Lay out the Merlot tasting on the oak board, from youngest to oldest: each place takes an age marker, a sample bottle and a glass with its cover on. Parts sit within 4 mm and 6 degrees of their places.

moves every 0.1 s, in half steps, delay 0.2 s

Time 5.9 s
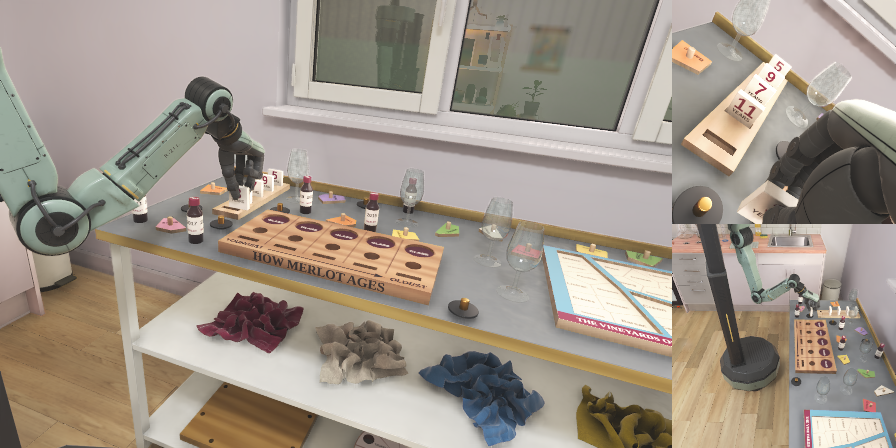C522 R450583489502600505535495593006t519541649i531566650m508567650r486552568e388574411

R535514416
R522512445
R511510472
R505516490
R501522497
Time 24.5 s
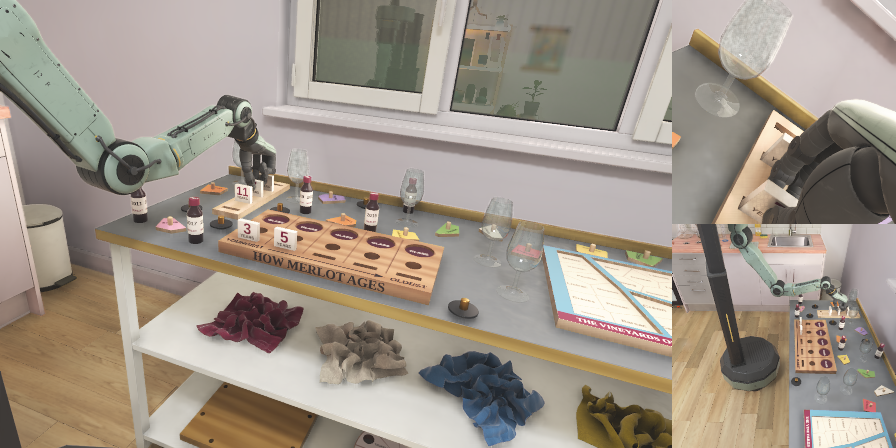C522 R448596551502600505537495593007t520542648i531568650m508568650r487549577e399559445

R500478500t502522492r500500497
R503484497r500501497
R519474478r500501497
R540458457
R556462438r500501497
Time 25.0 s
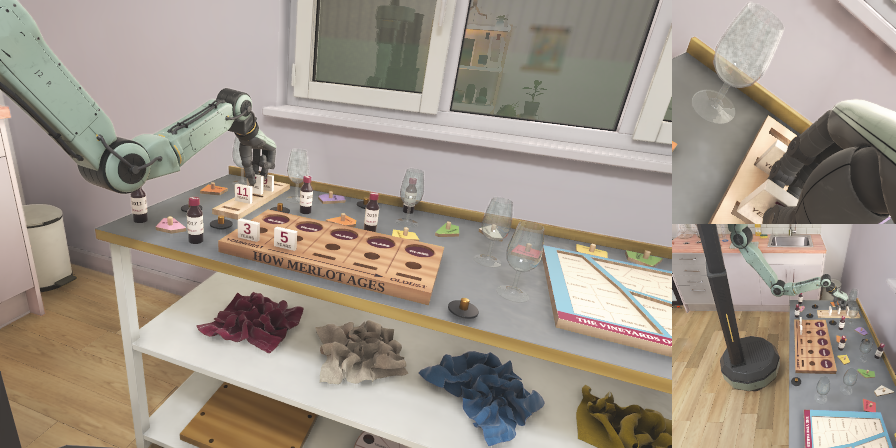C522 R449592550502600505537495593006t519542648i531567650m508567650r487549572e400559446

R566476424498500501500
R569488421
R570494420496500501500r499501499
R568496419
R566496415
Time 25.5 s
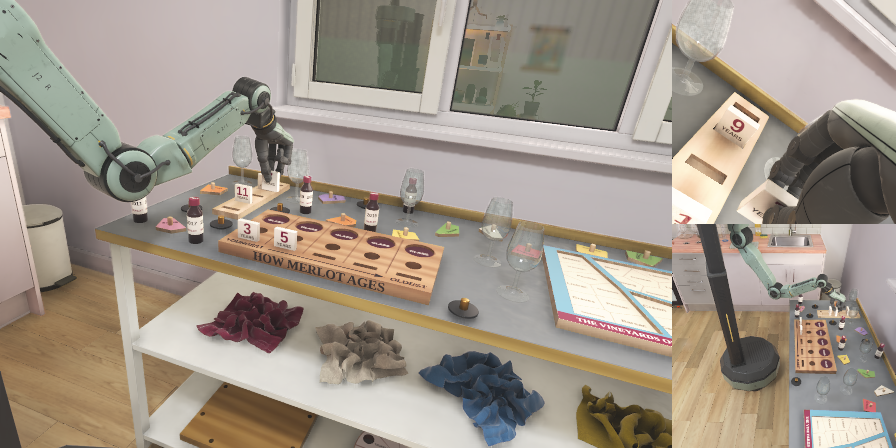C522 R464584533502600505537495593006t519542648i531567650m508567650r487550568e406560439

R561496413498500501500
R558498410
R554498409496498501500
R548498407
R545496404
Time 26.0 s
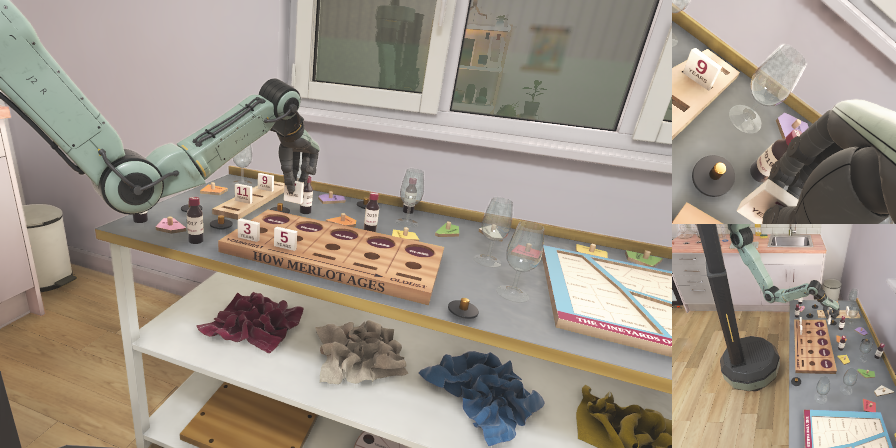C522 R482583509501600503537497593006t519542648i531567650m508567650r486551567e413562429

R540496402
R535498399496500500500
R532500398
R530500399
R530504399
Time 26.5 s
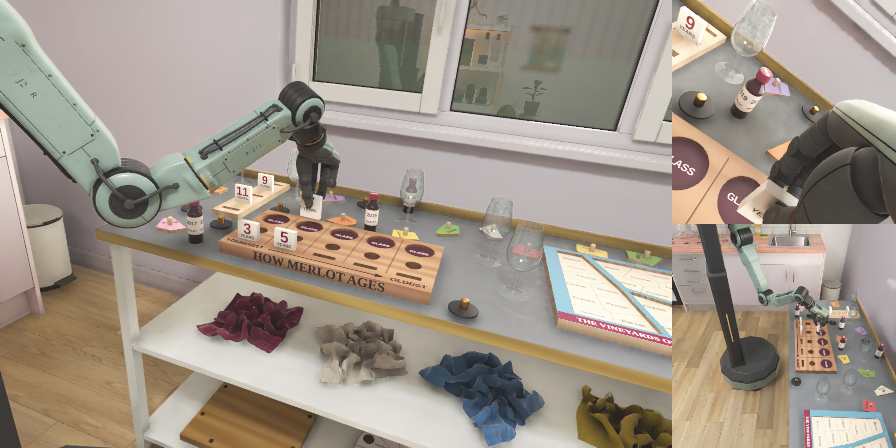C522 R494582482501600501536498593006t519542648i531567650m508567650r486551567e417563417

R527510407
R524516421496500501500
R515514449
R507508478
R502512493
